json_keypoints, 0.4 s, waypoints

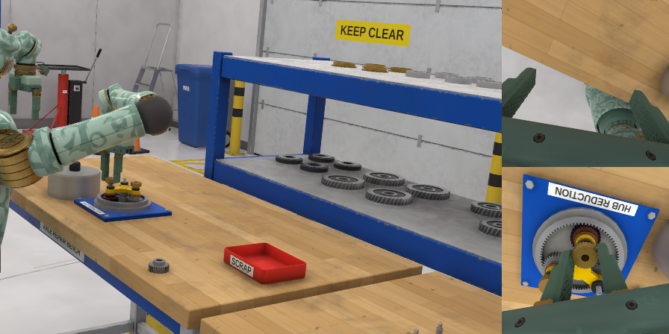R 472 -139 94, 0 0 -100, -22 98 0, 28. L 511 337 198, 0 1 -100, 0 -100 -1, 110. Base. Camera -782 -1636 537, 76 62 -19, 64 -76 9
{"right": {"points": [471.2, -139.1, 214.0, 476.9, -162.8, 94.1, 466.2, -115.8, 93.9]}, "left": {"points": [511.2, 336.8, 317.8, 510.7, 272.5, 197.4, 510.7, 402.5, 198.1]}, "base": [0.0, 0.0, 0.000]}

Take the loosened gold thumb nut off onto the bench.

{"right": {"points": [467.6, -150.1, 237.2, 465.0, -159.6, 117.2, 469.8, -140.0, 117.2]}, "left": {"points": [510.8, 338.0, 318.3, 510.8, 272.9, 198.3, 510.6, 402.9, 198.2]}, "base": [0.2, 0.2, 0.001]}
